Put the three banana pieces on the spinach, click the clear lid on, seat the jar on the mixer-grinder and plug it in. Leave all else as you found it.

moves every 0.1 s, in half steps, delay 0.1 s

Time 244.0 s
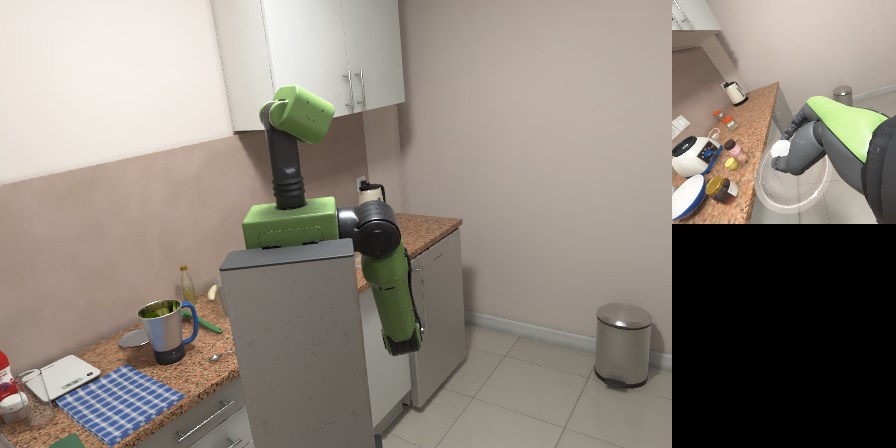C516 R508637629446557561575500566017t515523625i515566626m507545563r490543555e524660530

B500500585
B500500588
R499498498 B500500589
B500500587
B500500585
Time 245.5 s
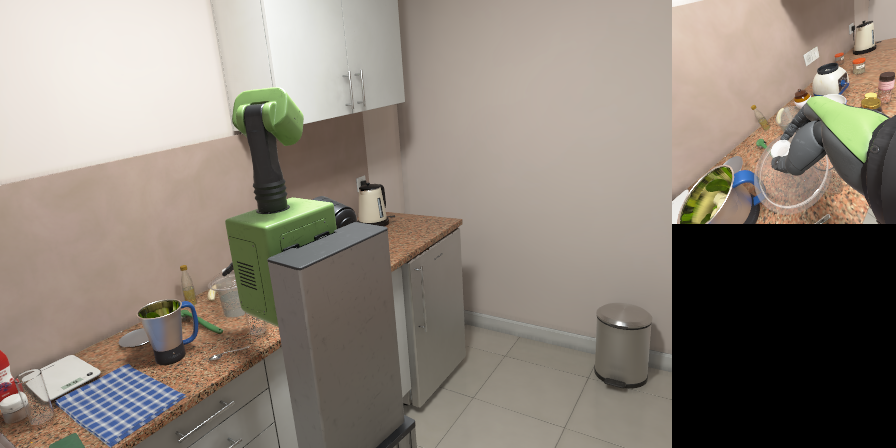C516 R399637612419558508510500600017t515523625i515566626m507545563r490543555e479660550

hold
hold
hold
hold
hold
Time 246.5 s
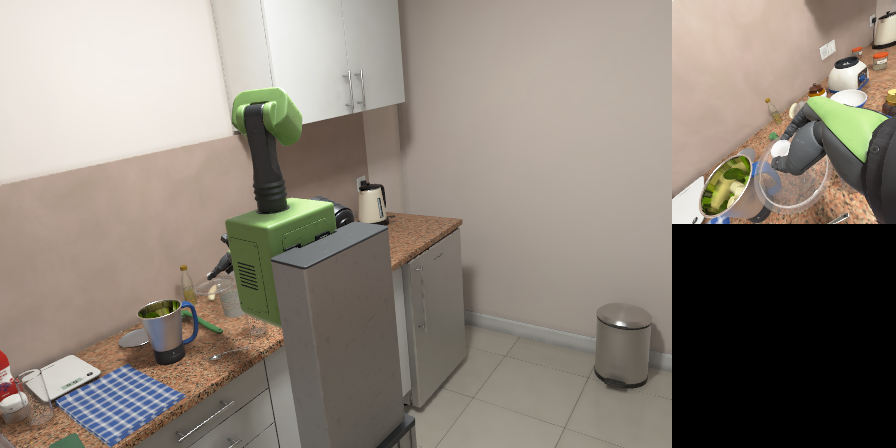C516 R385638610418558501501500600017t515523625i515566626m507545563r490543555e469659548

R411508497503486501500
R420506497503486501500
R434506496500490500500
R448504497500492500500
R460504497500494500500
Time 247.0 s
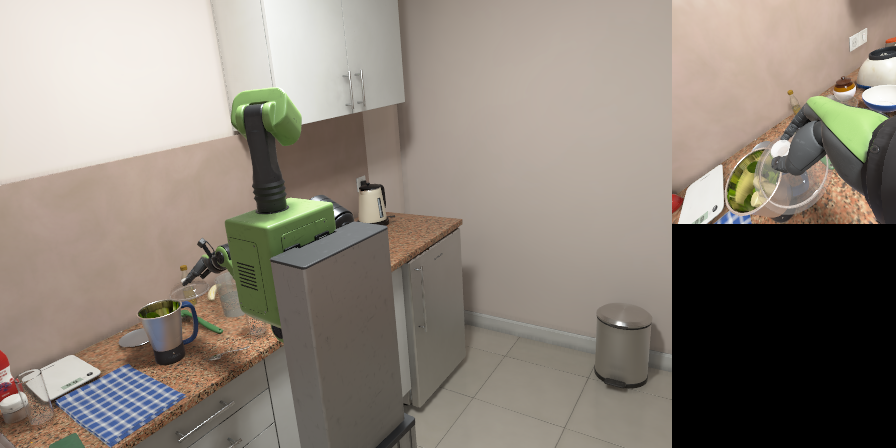C516 R366640609419558492490500600017t515523625i515566626m507545563r490543555e455654546

R477502497
hold
R502498499
R503498501
hold
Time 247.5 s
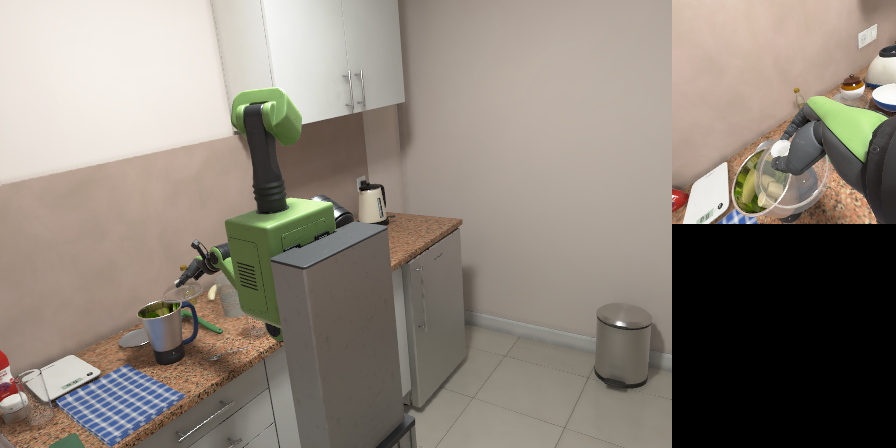C516 R364640608419558491489500599017t515523625i515566626m507545563r490543555e453653546

hold
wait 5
R482502496501498502500
R463504491501494502500
R441506485499492503500
R430506482499490503500
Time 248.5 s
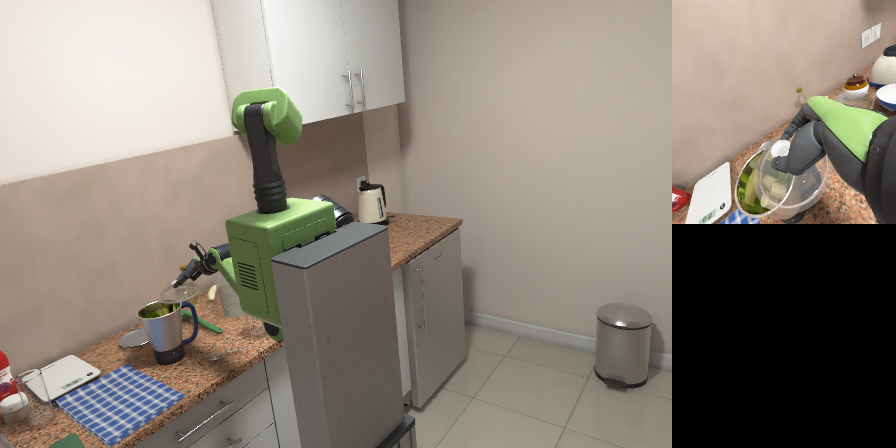C516 R357641607418557489486499599017t515523625i515566626m507545563r490543555e449651545

R428508483500492504500
R438512484500494504500
R462520489499496503500
R483522494
R496518497t503524493i504478493
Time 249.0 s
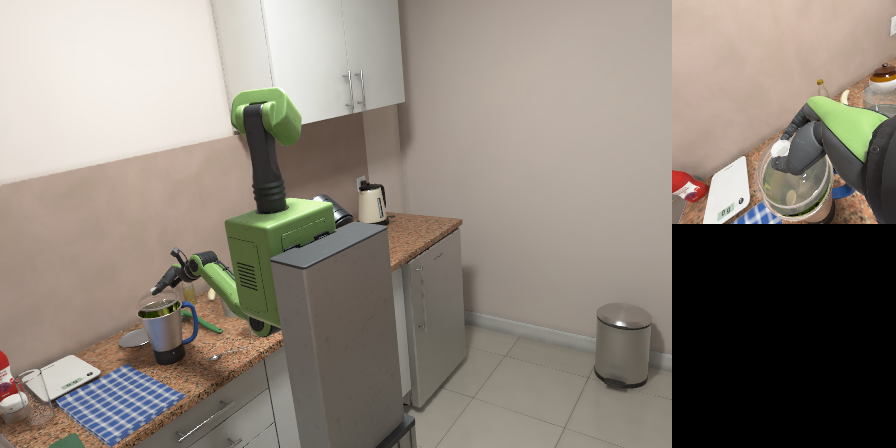C516 R344645603418555484480499598017t515523625i515566626m507545563r490543555e443648544

Rt502516496i502486496
hold
Ri502485496
hold
R501500502
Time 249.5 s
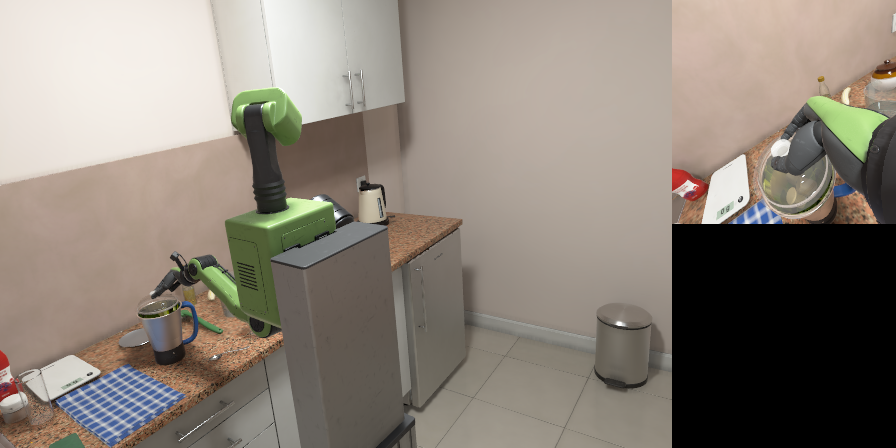C516 R344646603418554484480499598017t515524624i515567626m507545563r490543555e443648544

R501502502
R500506500
R500510500
R500512500
R500510500
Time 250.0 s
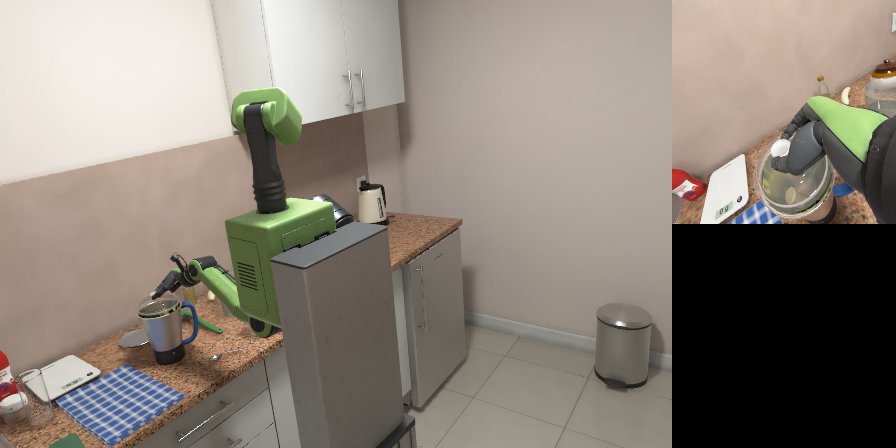C516 R344648603418555484481499598017t515524624i515567626m507545563r490543555e443648543

R500510500
R500512500
R500512500
R500512500
R500516500t501518496i502481495
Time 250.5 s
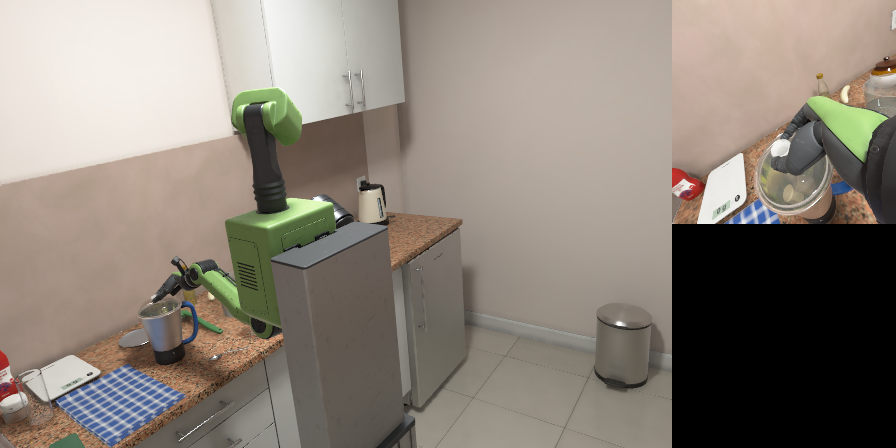C516 R344650603417554485481499598018t516523624i515567626m507545563r490543555e444649543

R498520501497500499500t502521494i503478493
R498524501497500499500t502525493i504476492
R496528500t502528491i504474490
R496532500498500497500t501530490i503471489
R495534498t500531489i503470488
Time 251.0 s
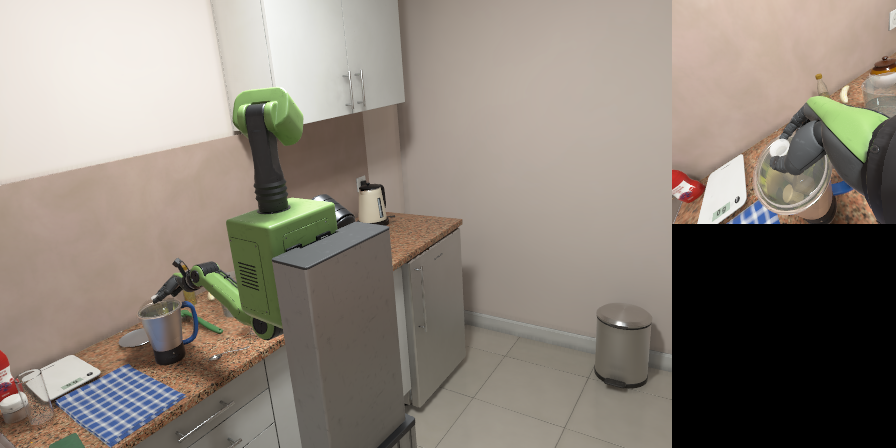C516 R345651603416553485482498598017t518523625i518566626m507545563r490543555e445649543

R496530500
Ri492470487
R497526502
hold
Rt499528491
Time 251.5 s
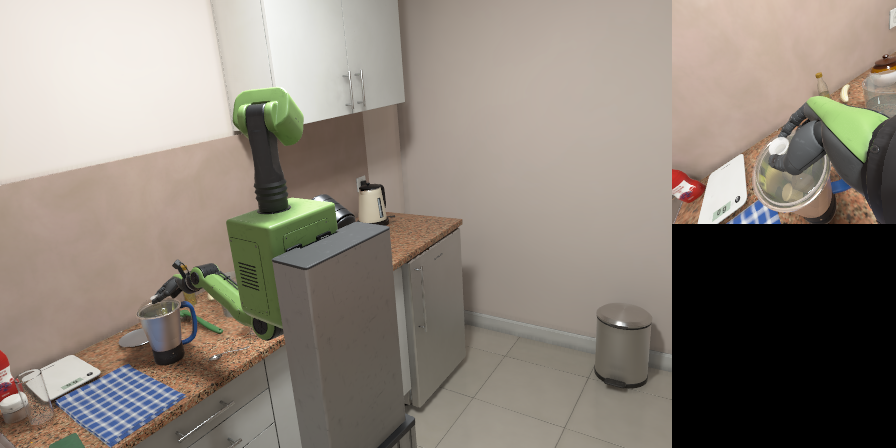C516 R344651603416553485482498598017t520524624i519567627m507545563r490543555e444649542

R498522501498500497500t499514497i500485496
R498508501499500498500t501500500i501500500
R498500501500500500500t500498500i500502500
Rt500497500i500502500
R504486500t499497500i500503500
R515468503498502501500t498492500i499509499m500499503r500499503
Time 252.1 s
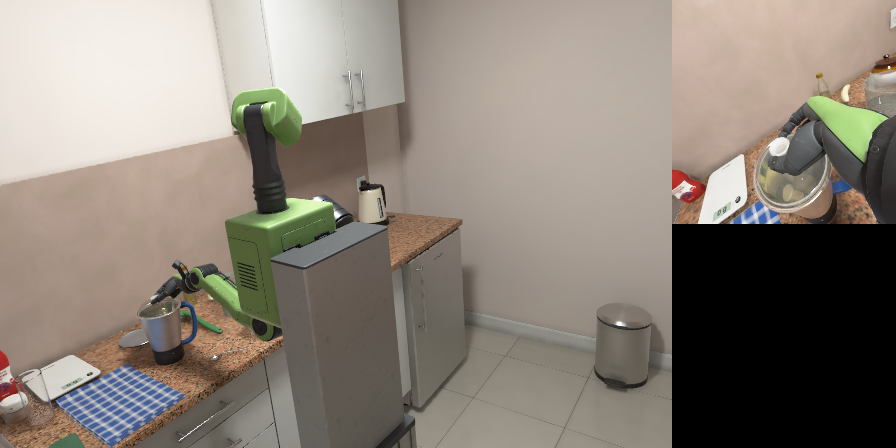C516 R344651603416552485482498598021t520521624i520570627m507545563r490543555e445650542

R536458514498508505500t497492500i498510499m500499506r500499505
R555462529499514514500t497495500i497507499m500500506r500499505
R568486535498520524500t497499500i497503500m500500506r500499506
R571516536495524532500i498500500m500499505r500499505
R563546515496520539500m500499504r500499504
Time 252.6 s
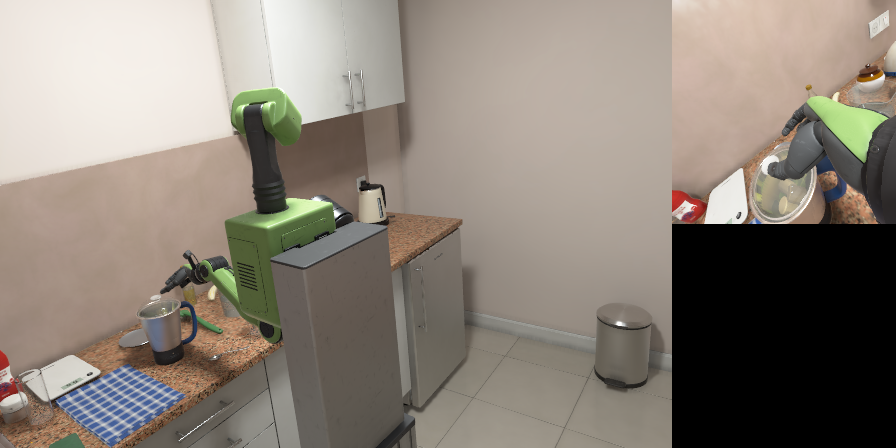C516 R357645610408539496495499600033t516514624i516580626m507544572r490541564e455655542

R550564488497514540500i499499500
R555574483499512539500
R572572501500512537500r500500501
R581566519501510531500
R575560527502506524500
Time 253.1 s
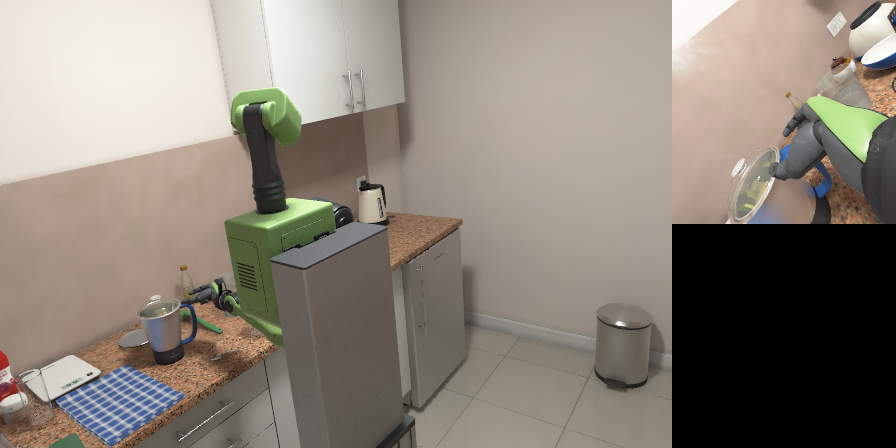C516 R371659610401510506506500600032t516514624i515579626m507543574r490540566e474663534

R546552518502502515500
R514546504500500509500
R495532496
hold
hold
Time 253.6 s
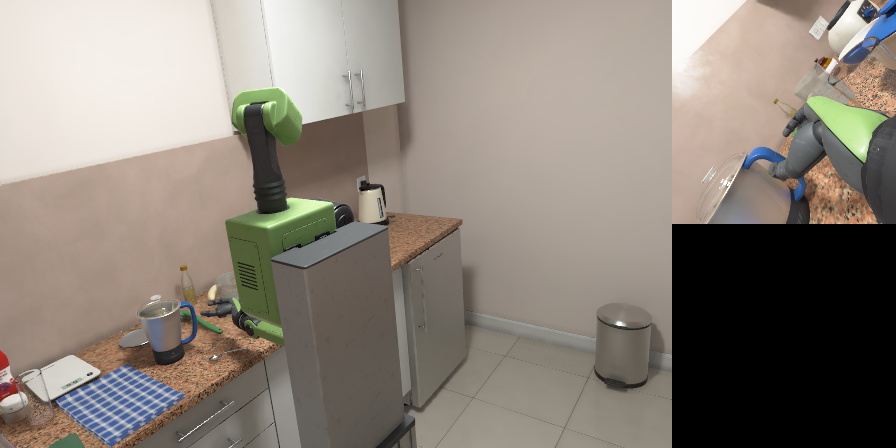C516 R379670612400500508508500600032t516514624i515579626m507543574r490540566e478663536

hold
hold
Rt506503501i500505500m499500502
Rt532520498i501518498m499500517r500499508
Rt550542484i506546486m497532547r499509535
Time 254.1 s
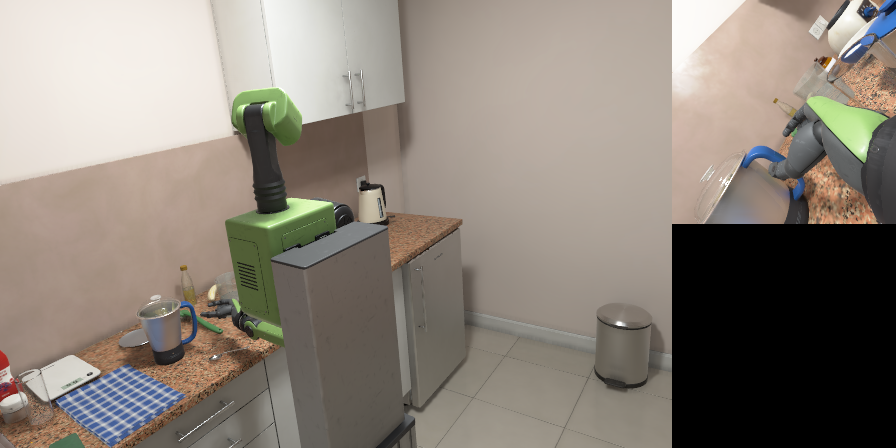C516 R379670612400500508508500600032t520516625i515582626m506543576r490540567e478663536

Rt544560466i507549479m498585541r495552552
Rt513565456i509540475m499603507r494593528
Rt489549465i507520484m501570482r494590493
Rt485527480r498542485
Rt494509493i501498502m500508492r500512491
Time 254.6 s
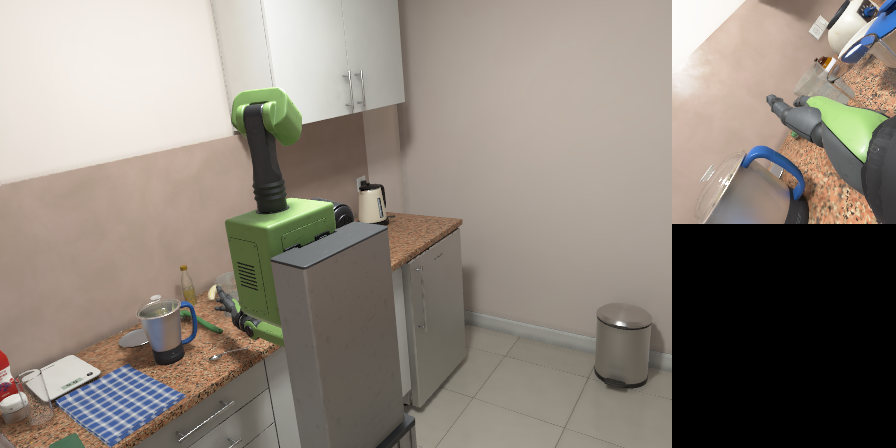C516 R379670612400500508508500600031t563599577i526642599m504647609r483635607e478663536

Rt498501499i499480513m500493505r500497502
Rt502497503i497456513m500466514r501480509
Rt503495505i497449502m501444509r503456508
Ri498463493m501449497r503453500
Rt502497502r502468493
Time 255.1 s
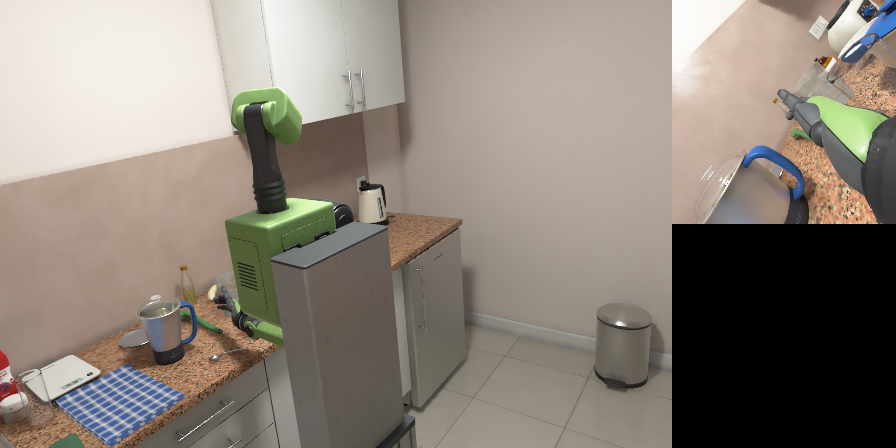C516 R379670612400500508508500600000t562599578i523586608m505594616r486594613e478663536

Rt502498501m500490495
Rt502497502r500494496
Rt501498501
R489502501
R474506503
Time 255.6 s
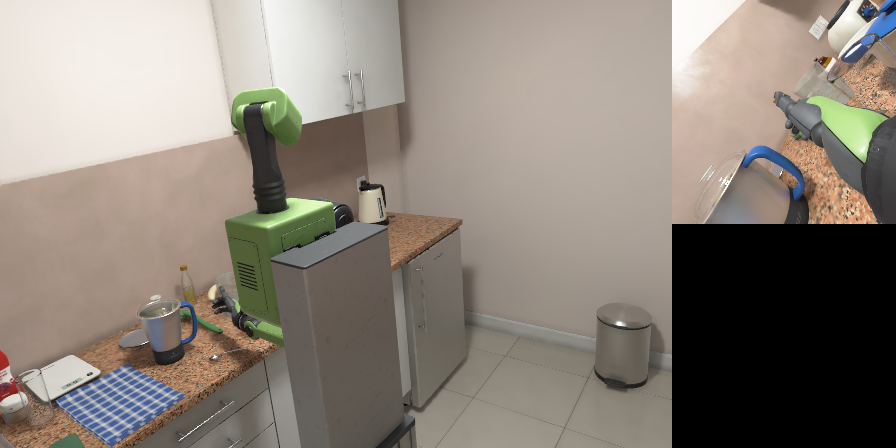C516 R378670612400500508508500600000t564596580i523581605m505584611r486579606e478663536

R456510507
R439514509499498498500
R429514508
R426514503500496500500
R434510493500496500500
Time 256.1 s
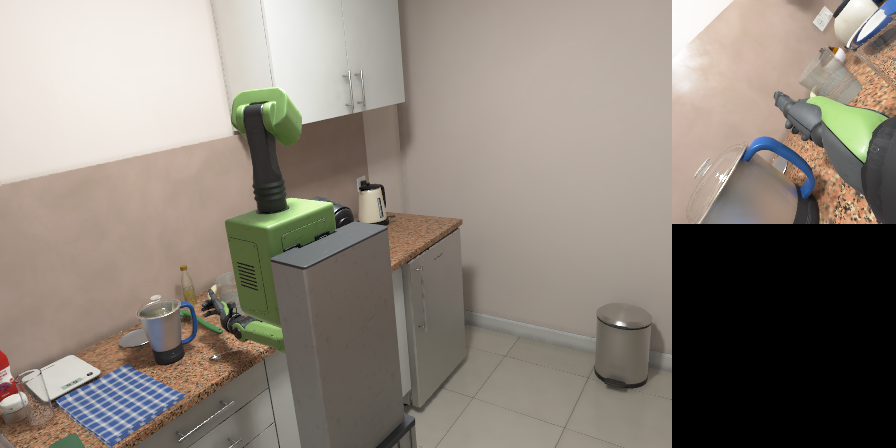C516 R365673614400500506506500600000t564595579i523581605m505584611r486579606e463659541

R446504485
R458500482499496498500
R471500484
R482500489500498500500
hold
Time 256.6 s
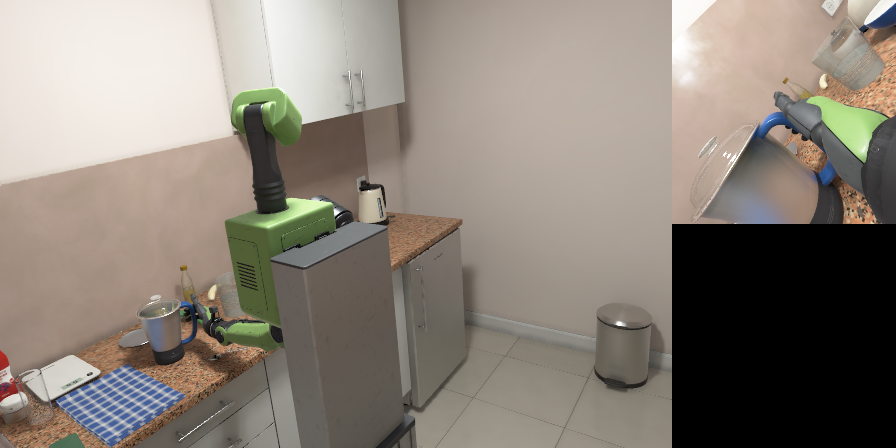C516 R353674610400500503503500600000t564595579i523581605m505584611r486579606e455655542

R497500499
hold
Ri500497499m500497499r500497499
Ri500487493m500486492r501486492
Rm500486492
Ri500488492m500487491r501488491
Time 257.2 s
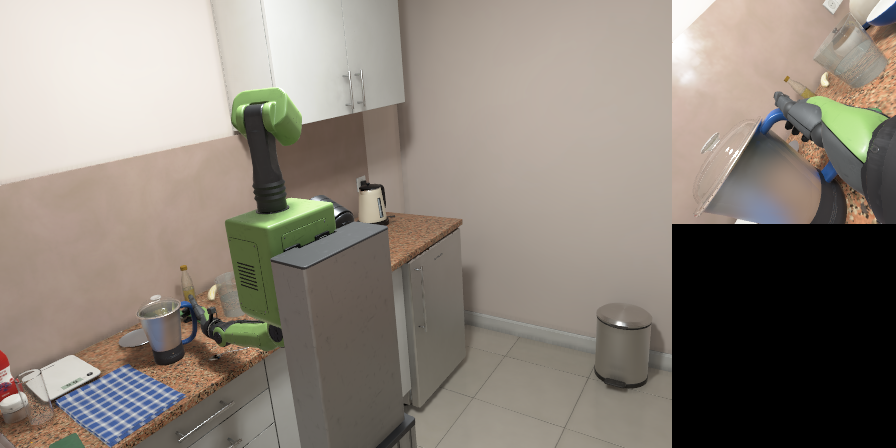C516 R353674610400500503503500600000t564595579i523572601m505575606r487569601e455655542

Ri500490491m500489490r501490490
Ri500491490m500490489r500491490
Ri500493490m500492489r500492489
Ri500494490m500493489r500494489
Ri499498498m500493488r500494489
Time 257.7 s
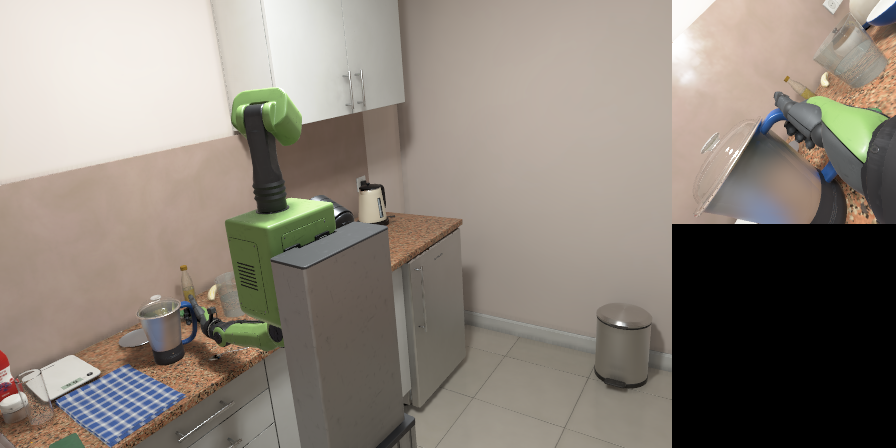C516 R353674610400500503503500600000t564595579i523557586m505558589r488554584e455655542

Ri500502503m500493488r500501503
Rm500494488
R499498498i500499499m500500499r500500499
Ri500498498m500500499r500499498
Ri500498496m500500497r500498497
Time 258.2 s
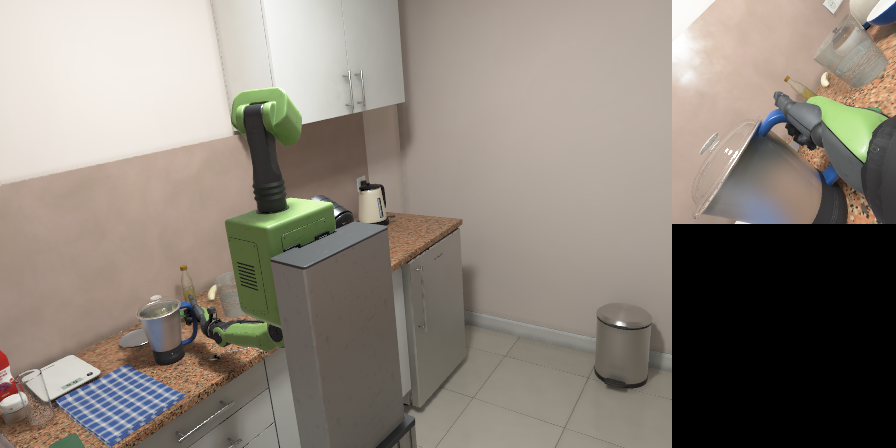C516 R353674610400500503503500600000t564595579i522556585m505551576r488552580e455655542

Ri500497495r500498496
Ri500497494m500499495r500498495
Ri500497494m500500495r500498495
R503500501i500498494m500499494r500499495
Ri500498495m500500494r500499495
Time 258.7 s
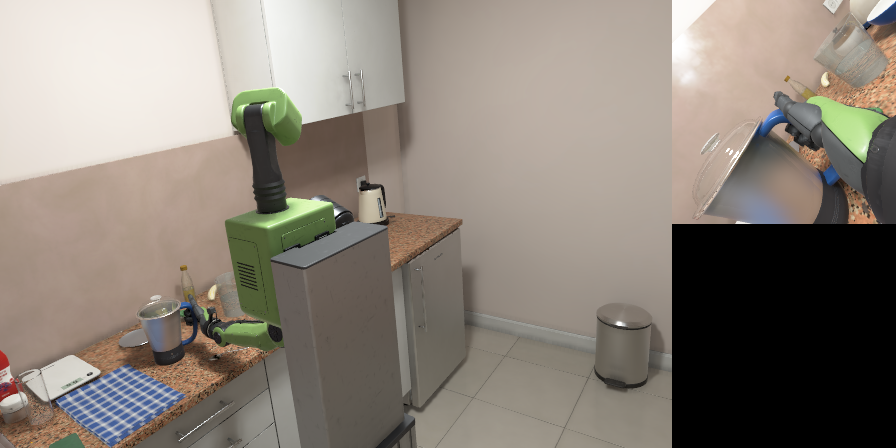C516 R352673610400500503503500600000t565595579i522552576m505549573r488549574e455655542

Ri500499495m500500494r500499495
Ri500499495m500500494r500499495
Ri500499495m500500494r500499495
Ri500499495m500500494r500499495
Ri500499495m500500494
